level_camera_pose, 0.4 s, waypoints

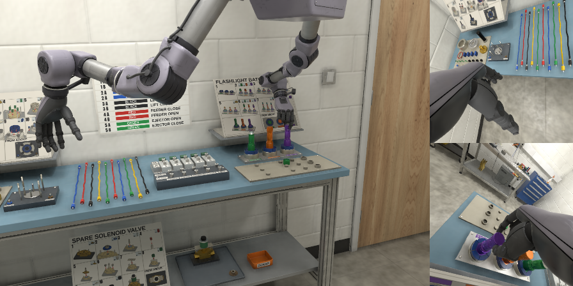R 335 395 1628, 0 100 0, 16 0 -99, 14, tips 15 26 124, 22 67 125, 5 43 74, -11 40 66, -27 38 59. L -431 261 963, 32 93 -19, 78 -37 -51, 96, tips 15 12 123, 26 -105 124, 5 -106 125, -16 -106 122, -40 -102 103. Base. Camera 1402, -1 28 96, 100 3 0
R584599657500600500516500401014t500500500i500500500m500500500r500500500l500500500 L392565491532593481578463449096t500500500i500500500m500500500r500500500l500500500 B500500500

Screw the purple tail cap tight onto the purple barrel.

R584599658500600500463500407000t500510497i499490497m500500497r500500497l500500497
